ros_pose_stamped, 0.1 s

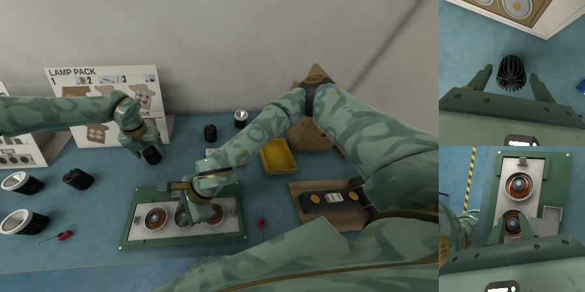R 295 42 48, -4 52 -86, 100 8 0, 29. L 547 113 46, 0 0 -100, -18 -98 0, 80. Base. Camera 165 -25 498, 58 -20 -79, -33 -94 0
right_pose: {position: {x: 0.2950, y: 0.0417, z: 0.0475}, orientation: {x: -0.653, y: -0.708, z: -0.182, w: 0.199}}
right_gripper: {position: 0.0286}
left_pose: {position: {x: 0.5466, y: 0.1135, z: 0.0455}, orientation: {x: -0.996, y: 0.089, z: 0.002, w: 0.001}}
left_gripper: {position: 0.0795}
base: {forward: 0.0000, left: 0.0000, turn_left: 0.000}

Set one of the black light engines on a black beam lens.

right_pose: {position: {x: 0.2955, y: 0.0417, z: 0.0471}, orientation: {x: -0.653, y: -0.708, z: -0.182, w: 0.199}}
right_gripper: {position: 0.0226}
left_pose: {position: {x: 0.5471, y: 0.1135, z: 0.0459}, orientation: {x: -0.996, y: 0.089, z: 0.002, w: 0.001}}
left_gripper: {position: 0.0405}
